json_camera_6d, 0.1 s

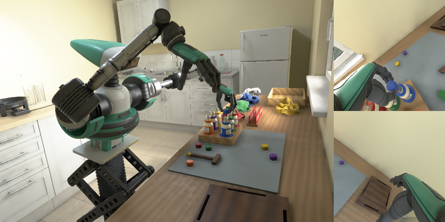R 95 -72 701, 7 96 28, 88 7 -47, 96, tips 15 -12 123, 21 106 124, 4 106 125, -13 107 122, -28 104 102. L 292 -6 1139, 8 96 26, -88 -6 47, 23, tips 15 -27 124, 23 -66 126, 7 -65 125, -10 -43 56, -22 -41 51. Base. Camera 509, -8 -96 -27
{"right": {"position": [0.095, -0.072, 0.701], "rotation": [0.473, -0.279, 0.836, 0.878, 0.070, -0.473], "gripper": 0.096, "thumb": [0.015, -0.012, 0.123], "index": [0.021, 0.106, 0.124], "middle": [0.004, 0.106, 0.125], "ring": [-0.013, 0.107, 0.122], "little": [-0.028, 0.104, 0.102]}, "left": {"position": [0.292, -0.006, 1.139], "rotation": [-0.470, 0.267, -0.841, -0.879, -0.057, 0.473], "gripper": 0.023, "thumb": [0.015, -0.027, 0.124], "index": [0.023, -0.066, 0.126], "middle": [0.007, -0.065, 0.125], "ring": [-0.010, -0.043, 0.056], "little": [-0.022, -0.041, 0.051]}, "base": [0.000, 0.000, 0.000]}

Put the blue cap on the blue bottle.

{"right": {"position": [0.095, -0.072, 0.701], "rotation": [0.473, -0.279, 0.836, 0.878, 0.070, -0.474], "gripper": 0.096, "thumb": [0.015, -0.012, 0.123], "index": [0.021, 0.106, 0.124], "middle": [0.004, 0.106, 0.125], "ring": [-0.013, 0.107, 0.122], "little": [-0.028, 0.104, 0.102]}, "left": {"position": [0.290, -0.003, 1.140], "rotation": [-0.470, 0.268, -0.841, -0.879, -0.058, 0.473], "gripper": 0.009, "thumb": [0.016, -0.038, 0.122], "index": [0.023, -0.060, 0.124], "middle": [0.006, -0.060, 0.123], "ring": [-0.010, -0.043, 0.056], "little": [-0.021, -0.041, 0.051]}, "base": [0.000, 0.000, 0.000]}
